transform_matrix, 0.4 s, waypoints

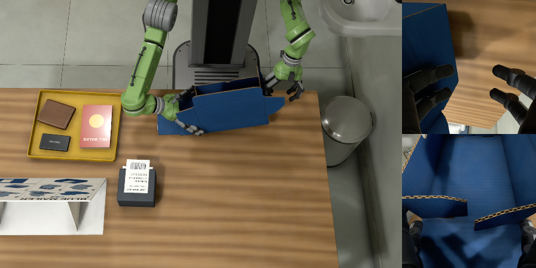R 489 -123 847, -12 87 -47, 99 13 0, 126, tips 18 -85 141, 18 93 135, -18 82 143, -18 -78 145. L 468 158 928, 35 -11 -93, -3 99 -13, 48, tips 19 37 138, 18 -26 136, -18 -32 138, -18 38 138. Base. Camera 1250 -186 2399, -40 4 -92, 1 100 4
right matrix: -0.061 0.991 -0.118 0.489 0.469 0.133 0.873 -0.123 0.881 -0.002 -0.473 0.847; gripper: 0.126; thumb: 0.018 -0.085 0.141; index: 0.018 0.093 0.135; middle: -0.018 0.082 0.143; ring: -0.018 -0.078 0.145
left matrix: -0.935 -0.026 0.354 0.468 -0.069 0.992 -0.110 0.158 -0.348 -0.127 -0.929 0.928; gripper: 0.048; thumb: 0.019 0.037 0.138; index: 0.018 -0.026 0.136; middle: -0.018 -0.032 0.138; ring: -0.018 0.038 0.138
base: 0.000 0.000 0.000

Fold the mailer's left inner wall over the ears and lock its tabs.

right matrix: -0.063 0.991 -0.118 0.489 0.467 0.134 0.874 -0.119 0.882 0.000 -0.472 0.845; thumb: 0.019 -0.074 0.147; index: 0.018 0.084 0.140; middle: -0.018 0.073 0.147; ring: -0.018 -0.080 0.144
left matrix: -0.877 -0.071 0.475 0.473 -0.063 0.998 0.032 0.103 -0.476 -0.002 -0.879 0.913; gripper: 0.067; thumb: 0.019 0.038 0.139; index: 0.018 -0.047 0.139; middle: -0.018 -0.042 0.139
